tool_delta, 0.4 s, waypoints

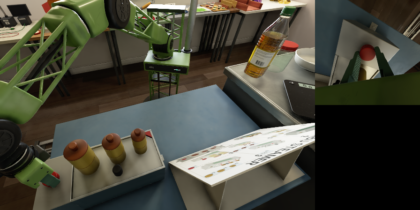R -322 464 137, 0 100 0, -87 0 49, 38. Base. Camera 1508, -1 72 69, 100 1 0

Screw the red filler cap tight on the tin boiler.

R500500500500500505494 B500500500
